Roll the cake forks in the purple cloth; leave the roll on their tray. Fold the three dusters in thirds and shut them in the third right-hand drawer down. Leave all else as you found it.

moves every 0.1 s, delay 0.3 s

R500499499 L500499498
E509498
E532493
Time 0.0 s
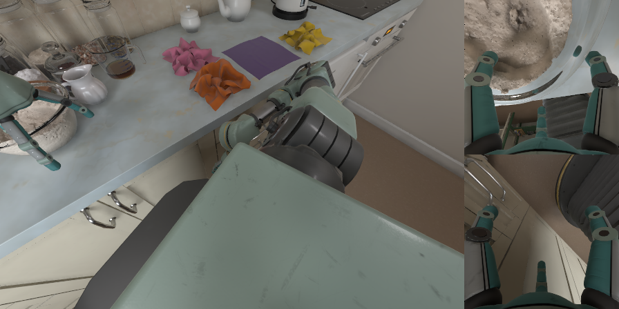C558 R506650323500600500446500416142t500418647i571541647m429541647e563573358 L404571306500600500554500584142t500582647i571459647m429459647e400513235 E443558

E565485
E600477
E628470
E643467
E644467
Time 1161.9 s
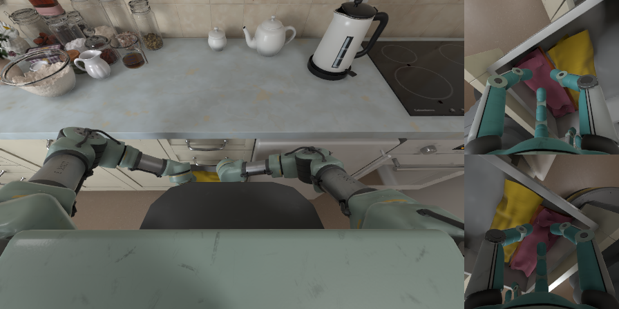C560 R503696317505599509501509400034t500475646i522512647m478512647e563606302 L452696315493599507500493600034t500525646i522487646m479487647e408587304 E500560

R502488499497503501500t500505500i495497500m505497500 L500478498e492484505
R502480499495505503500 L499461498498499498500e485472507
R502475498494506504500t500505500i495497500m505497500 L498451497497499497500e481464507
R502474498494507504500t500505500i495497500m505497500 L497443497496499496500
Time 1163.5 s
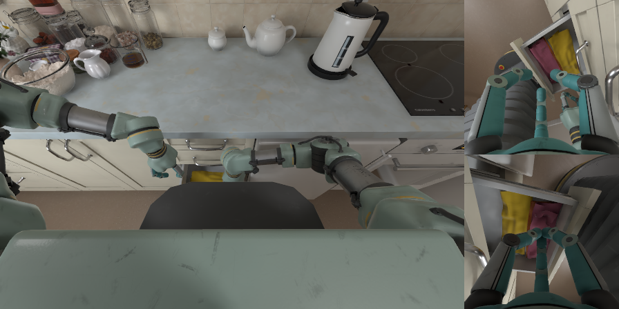C560 R506680314500600500465500406000t500492647i507504648m493504647e572599307 L447633313500600501499499600034t500525646i522487646m479487647e387543302 E500560

R504494495500511500500 L492442498e488463481
R505494495500511500500 L492443497e489464480
R505494495500511500500 L492444497e490466479
R505495495500509500500 L494452497
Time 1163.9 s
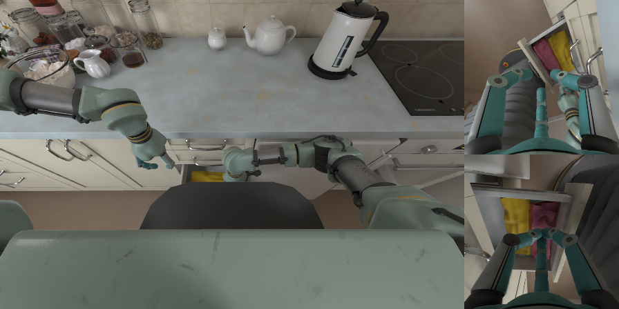C560 R507678313500600500453500412000t500493647i506504648m494504647e574599307 L445613313500600501499499600034t500525646i522487646m479487647e382531295 E500560

R504496496500507500500 L495463498
R502497497 L497478498
hold
hold
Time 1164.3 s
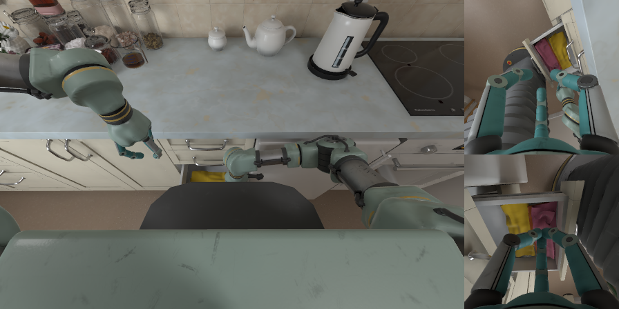C560 R508677312500600500444500417000t500493647i506504648m494504647e575599307 L442599312500600501499499600034t500525646i522487646m479487647e379521288 E500560

hold
hold
hold
hold
hold
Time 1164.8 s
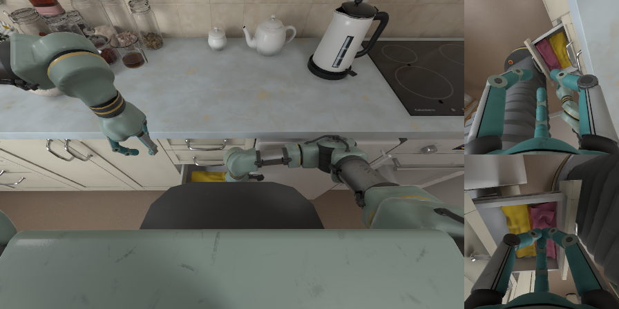C560 R508677312500600500443500418000t500493647i506504648m494504647e576599307 L442597312500600500499500600034t500525646i522487646m479487647e379520287 E500560

hold
B496500500
Rm506497497 B484500500
B467500500
B452500500
Rt500504498 B445500500
B447500500
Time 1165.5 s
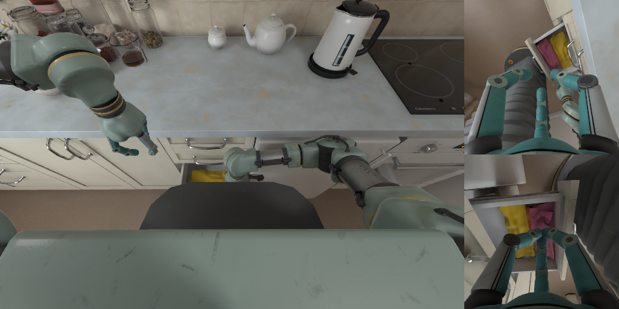C560 R508677309500600499443499418000t500493647i506504648m494504647e576598303 L442597310500600499499501600034t500525646i522487646m479487647e379519284 E500560

B457500500
B474500500
hold
hold
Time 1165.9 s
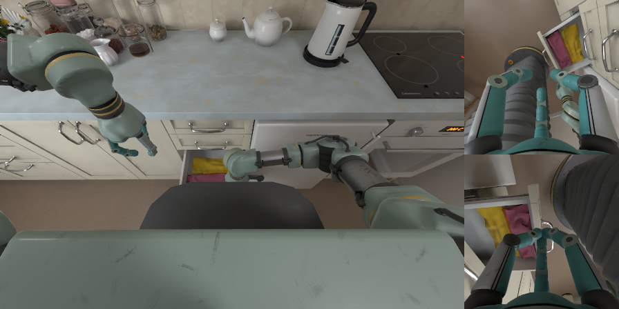C559 R508676313500600501443501418000t500493647i506504648m494504647e576599310 L442596313500600501499499600034t500525646i522487646m479487647e379520290 E500560

Ri494497497
hold
hold
hold
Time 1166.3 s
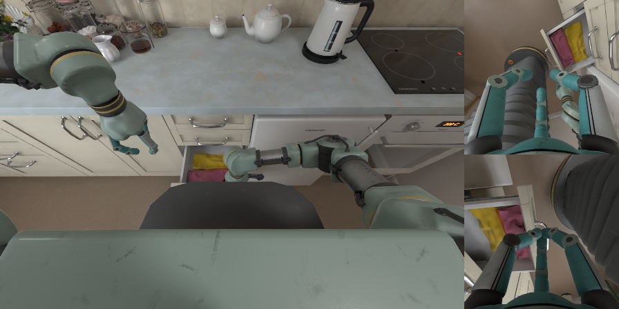C560 R508677311500600499443499418000t500493647i506504648m494504647e575599305 L442597312500600499499501600034t500525646i522487646m479487647e379520286 E500560

hold
Rm505497497
hold
hold
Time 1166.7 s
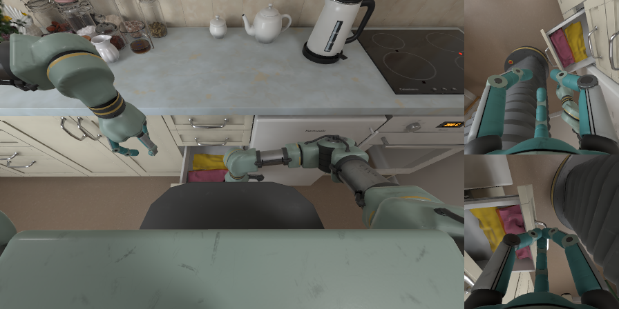C560 R508676312500600500443500418000t500493647i506504648m494504647e576599307 L442597312500600501499499600034t500525646i522487646m479487647e379520288 E500560

hold
hold
R503503497502503500500
R506509496504505501500
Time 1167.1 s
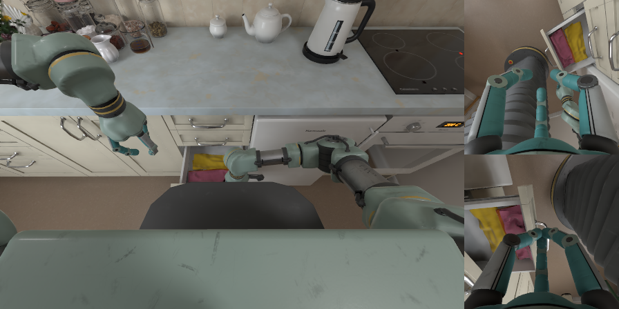C560 R508677311500600500443500418000t500493647i506504648m493504647e576599306 L442597312500600500499500600034t500525646i522487646m479487647e379520287 E500560

R510517493507509501500
R512522491509512502500
R513525490510515502500
R513526490511515502500i495497497
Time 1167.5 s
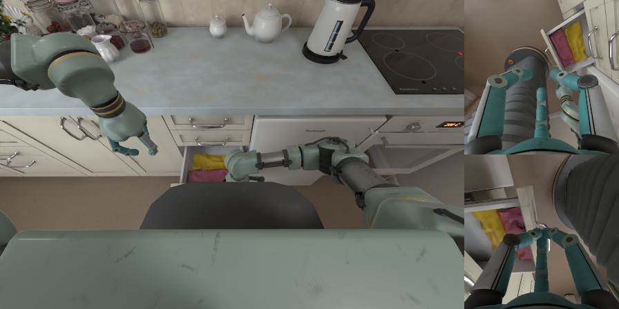C560 R510679311500600503439503421000t500493647i506504648m493504647e577601304 L442597312500600500499500600034t500525646i522487646m479487647e379520287 E500560

R509525493510515502500
R506525495510516502500
R502524498509516503500
R501524498508515503500
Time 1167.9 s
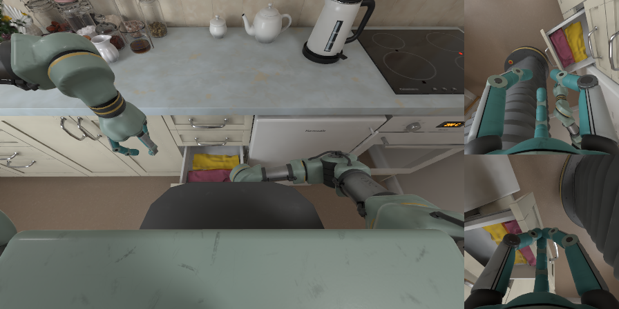C560 R514689308499599516426510433000t500493647i506504648m493504647e581608296 L442597312500600500499500600034t500525646i522487646m479487647e379520287 E500560

R501525500506511503500
R501526501504507502500
R501524502
R500518502
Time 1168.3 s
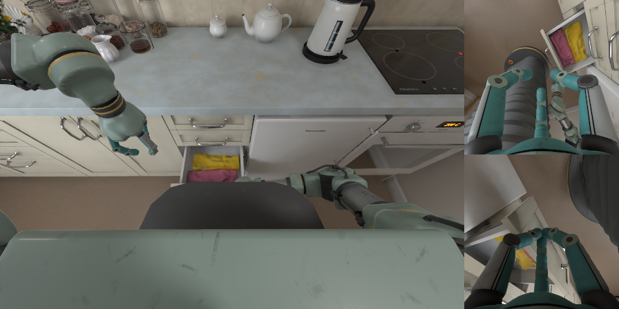C560 R514697308500597525415513449000t500493647i506504648m493504647e580615289 L442597312500600500499500600034t500525646i522487646m479487647e379520288 E500560

R500510501
hold
hold
hold
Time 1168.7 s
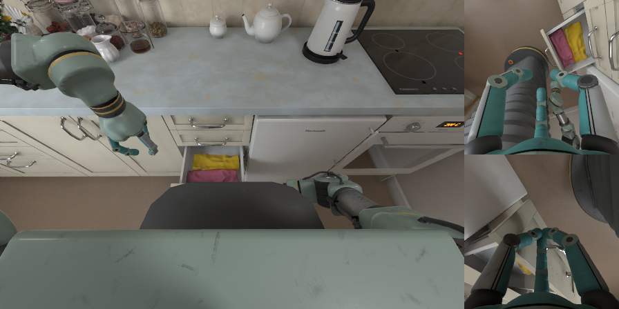C560 R514705309500596526414513451000t500493647i506504648m493504647e577617287 L442597312500600500499500600034t500525646i522487646m479487647e379520288 E500560

R501499502
R501499506
R501499509
R500498509499500500500
R500498509
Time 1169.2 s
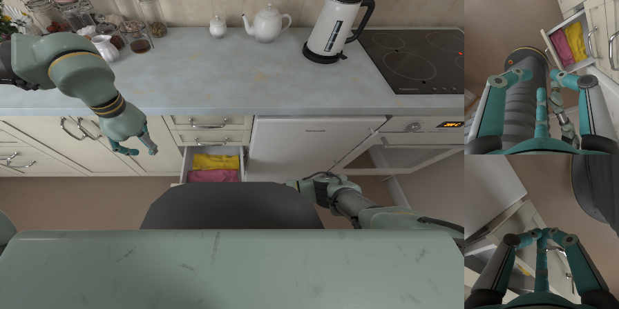C560 R514705310500596526414513451000t500493647i506504648m493504647e577617287 L442597312500600500499500600034t500525646i522487646m479487647e379520288 E500560

R500498509
hold
hold
hold
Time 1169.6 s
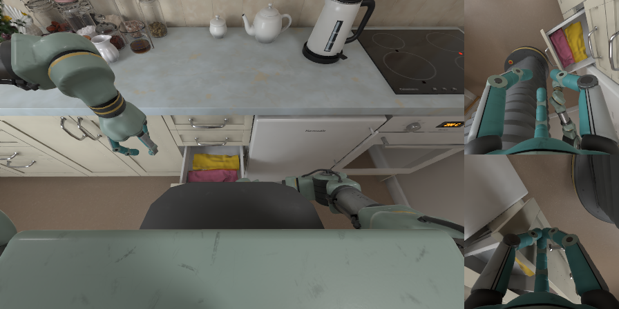C560 R514705314500597525414513451000t500493647i506504648m493504647e576616289 L442597312500600500499500600034t500525646i522487646m479487647e379520288 E500560

R501499504501500500500
R501499509502500500500t500503498
R501498517503500500500
R501498523503500500500t500509495i488492492m511492492
R501498526504500500500t500521486i473484477m525484478
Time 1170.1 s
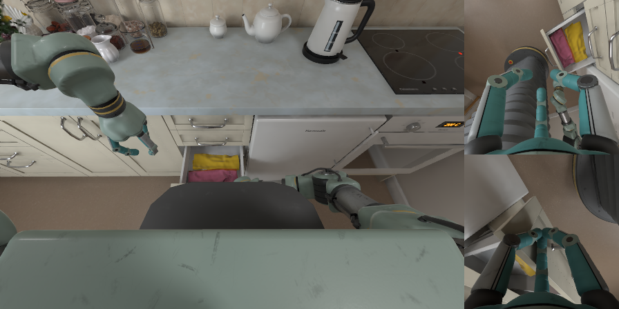C560 R514705315500597526414513451000t500493647i507504648m494505647e576616289 L442597312500600500499500600034t500525646i522487646m479487647e379520288 E500560

R501498527504500500500t500531476i462478460m536477461
R501497527504500501500t500531475i462478458m536477459
R501497527504500501500i462478459m536477460
R501497527505500500500i461478459
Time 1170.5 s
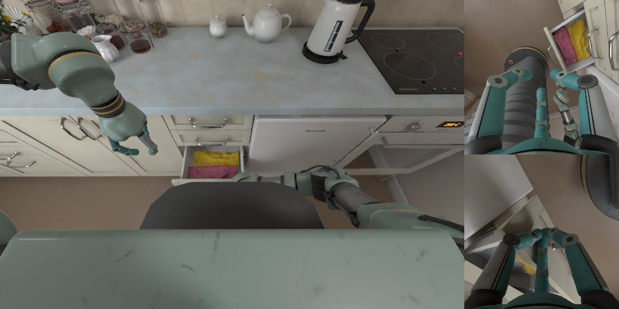C560 R514705323500595530414515451000t500495645i506503647m497504646e574615291 L442597312500600500499500600034t500525646i522487646m479487647e379520288 E500560

R501497527505501500500
R501497527505501500500e491494510
R501497527504501501500
R501496527504500500500
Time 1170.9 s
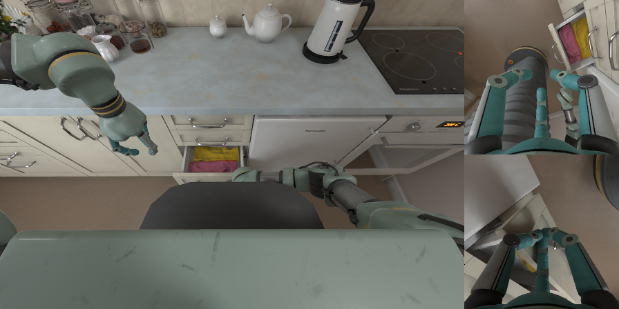C560 R514705331500594534414517452000t500495645i506503647m497505646e572613293 L442597312500600500499500600034t500525646i522487646m479487647e379520288 E500560

R501497527504500500500
R501497527505500500500
R501497527505500501500t500528479i463479463m533478465
R501496527505500500500t500522484i469482472m527481473
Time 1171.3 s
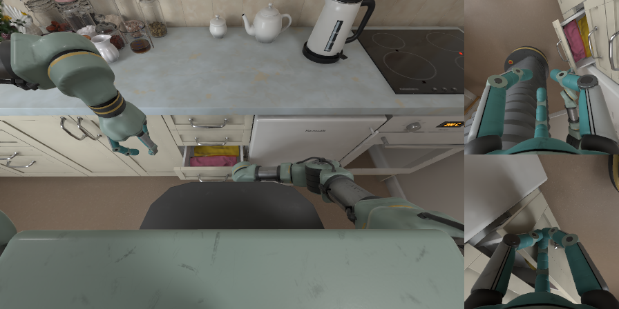C560 R514705340500592538414519453000t500496645i506503647m497505646e570611296 L442597312500600500499500600034t500525646i522487646m479487647e379520287 E500560

R501497527505500500500t500516489i476486480m520484481
R501497527505501500500t500510493i483490487m513488488
R501497527505501500500t500504497i492494494m505493495
R501496526505501501500t500506496i489494493m507492494
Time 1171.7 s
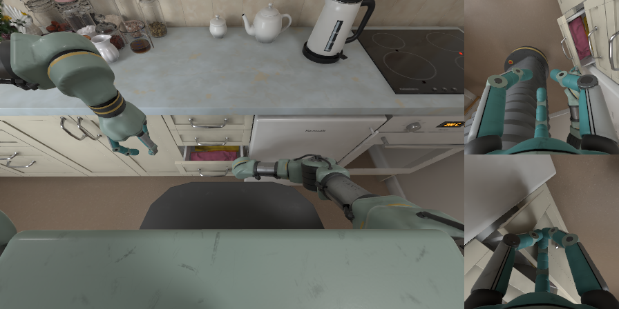C560 R514704349499590543414522453000t500495645i507503647m497505646e566610298 L442597312500600500499500600034t500525646i522487646m479487647e379520287 E500560

R501496526505500500500t500519488i474485479m522484480
R501496527505500500500t500530477i463479462m534478463
R501497526505500500500t500531476i462479459m535477461
R501497522505500500500i462479460
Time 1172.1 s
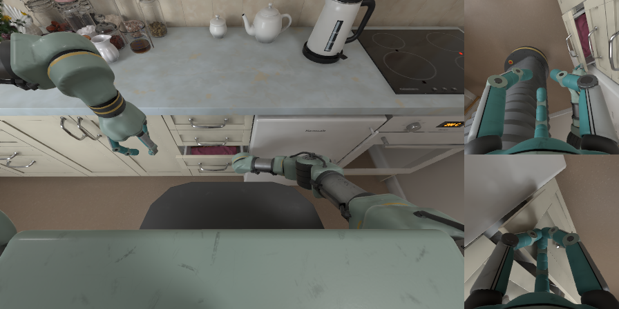C560 R514704357499588548414524455000t500494645i507502646m496504645e562610299 L442597312500600500499500600034t500525646i522487646m479487647e379520287 E500560

R501497517t500530477m534477462
R500497510
Ri461479460
Rt500530477m535477462
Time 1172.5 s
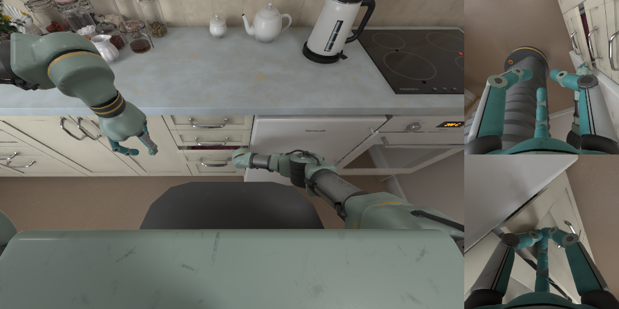C560 R514704366499585553414526456000t500495645i507502646m497504645e557609300 L442597312500600500499500600034t500525646i522487646m479487647e379520287 E500560

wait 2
R500498501
R500498502501500501500t500525482i465482468m530480470
R500498504t500519487i471485476m524483478
R500498505t500513492i478490485m518488486
R500497506t500507496i486494492m510492493
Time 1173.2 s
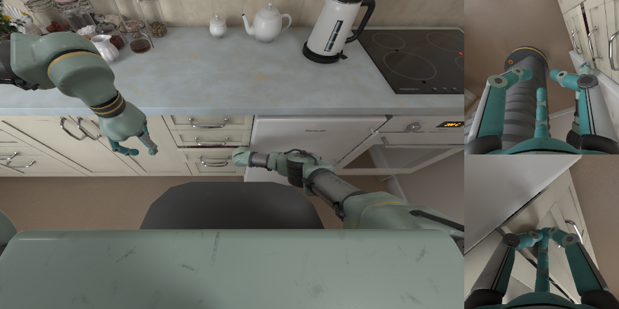C560 R514704367500585553414527457000t500496645i507502646m497505645e556609300 L442597312500600500499500600034t500525646i522487646m479487647e379520287 E500560

R501497506t500500499i495499497m502497498
R501498506i496499498m501497499
R501498506501500500500t500500499
R501497505t500512492i481490486m516489487
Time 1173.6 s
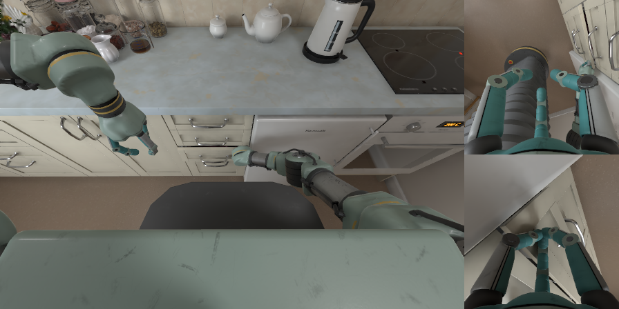C560 R514704368499585553414526457000t500494645i507503647m496505646e554608300 L442597312500600500499500600034t500525646i522487646m479487647e379520287 E500560

R502497505t500523483i468483470m529482471
R501498503t500519487i473486477m524485478
R501499504t500494502i501502501m496501502
R500498504t500495502i501502502m496500503
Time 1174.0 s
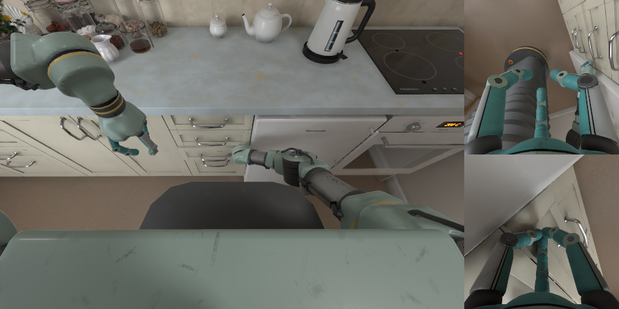C560 R514703371499584554414527457000t500494644i507502646m496504645e553608301 L442597312500600500499500600034t500525646i522487646m479487647e379520287 E500560

R501498504t500495501m496500502
R501498504t500497501
R501498503501500500500t500499501i499500500m500499500
R500498504i498499499m501499500
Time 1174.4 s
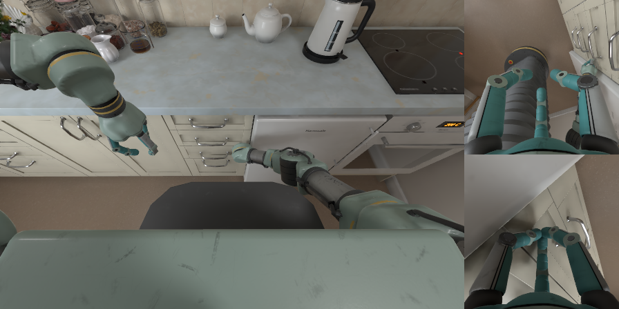C560 R514703373499584554414527457003t500490645i508504647m493505647e550607301 L442597312500600500499500600034t500525646i522487646m479487647e379520287 E500560

R501497505t500500499i493496495m505497496
R500497507t500512491i477487481m520487483
R500497498t500522483i465481466m532481468
R500497497t500525482i463480461m533480464
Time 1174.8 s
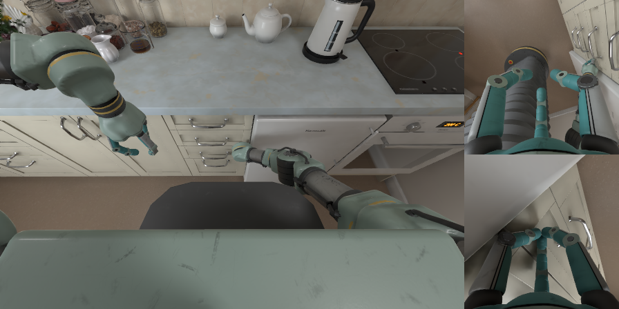C560 R514704374499584554414527457001t500491645i508504647m494505646e548607301 L442597312500600500499500600034t500525646i522487646m479487647e379520288 E500560

Ri463481462
hold
hold
Rt500524483i462481462m533479465
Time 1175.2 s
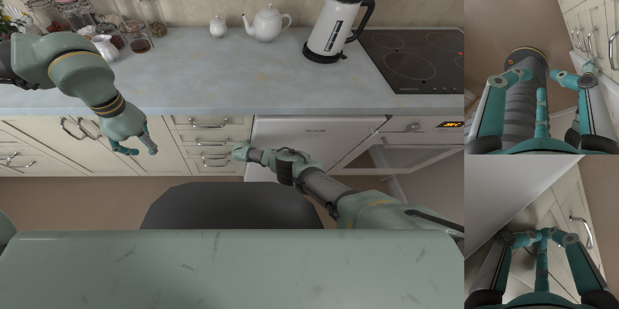C560 R514703374499584555414527457000t500494642i506501645m497503644e548607301 L442597312500600500499500600034t500525646i522487646m479487647e379520287 E500560

Rt500523483i463481463m532480466
Rt500518487i468484470m527482473
Rt500512491i474487478m521486480
Rt500507495i481491486m514489488
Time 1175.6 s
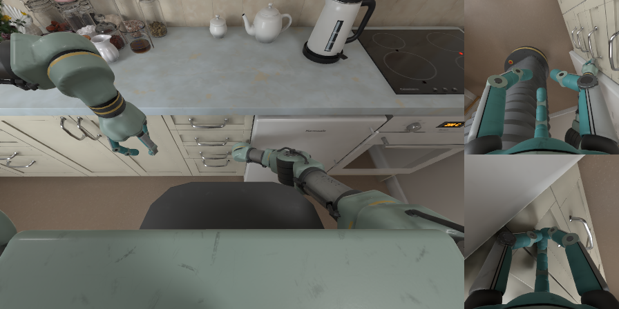C560 R514704374499584555414527457000t500494642i506501645m496503644e548607301 L442597312500600500499500600034t500525646i522487646m479487647e379520287 E500560

Rt500501499i489495493m506494494
R501496493t500495502i498500499m498499500
R501495485t500495502i499500499m498500500
R502494478499501500500
R501494475i498500499
R501493475t500513493i483491487m516491488
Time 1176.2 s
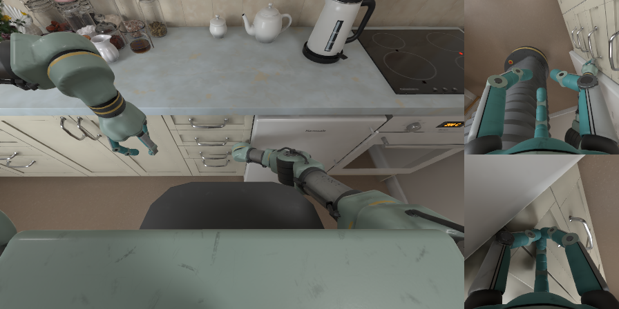C560 R514703372499584555414527457001t500488644i507501646m493502644e552608301 L442597312500600500499500600034t500525646i522487646m479487647e379520287 E500560

R501493475499500500500t500525484i470484471m528484473
R501494480t500528480i467482463m532482465
R501496488t500520486i473486473m525486476
Rt500514491i479489482m518489484
